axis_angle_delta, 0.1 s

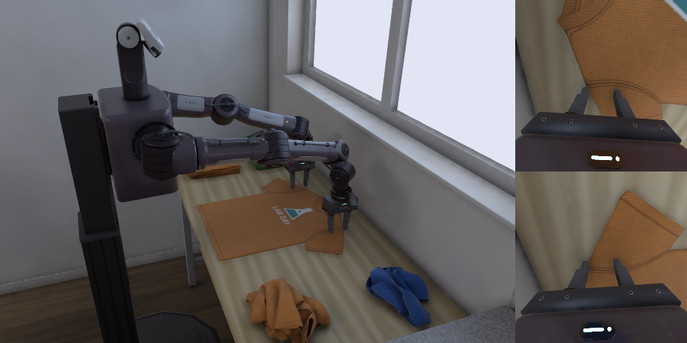R 650 -169 25, 0 0 -100, -100 3 0, 46. L 666 162 23, 0 0 -100, -100 4 0, 46. Base. Camera -69 -1258 892, 32 83 -45, 93 -37 -1

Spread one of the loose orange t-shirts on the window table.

right position: -0.2 0.1 -0.2
left position: -0.1 0.0 -0.2
base: 0.0 0.0 0.0
